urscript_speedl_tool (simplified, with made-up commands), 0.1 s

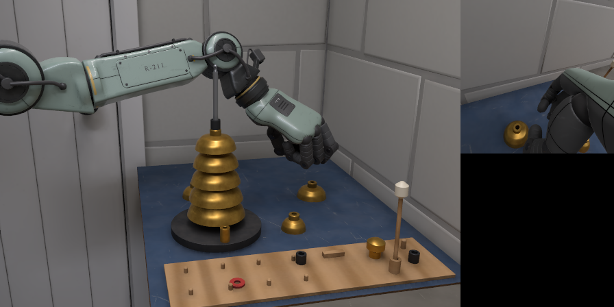R 144 314 890, 23 91 34, 82 1 -57, 14, tips 22 33 128, 23 80 130, 8 53 90, -13 48 80. Base. Camera 400, 0 32 95, 100 0 0

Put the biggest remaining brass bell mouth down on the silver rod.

speedl(in_tool([0.006, 0.010, 0.109, 0.00, 0.00, 0.00]), a=5)
rq_move(224)
set_thumb([0.000, 0.000, 0.000])
set_index([0.000, 0.000, 0.000])
set_middle([0.000, 0.000, 0.000])
set_ring([0.000, 0.000, 0.000])
set_base([0.000, 0.000, 0.00])
